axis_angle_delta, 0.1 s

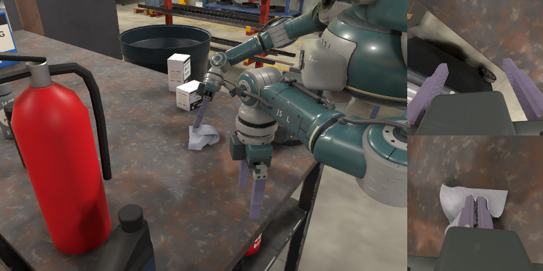R 369 -331 910, 42 55 -72, -3 -79 -62, 3. L 317 135 1011, 0 0 -100, 0 -100 0, 80. Camera 467 591 1440, -11 -84 -53, -99 13 1

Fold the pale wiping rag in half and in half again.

right position: 0.1 0.1 0.2; rotation: -0.98 0.21 0.00 0.7; gripper: 0.5
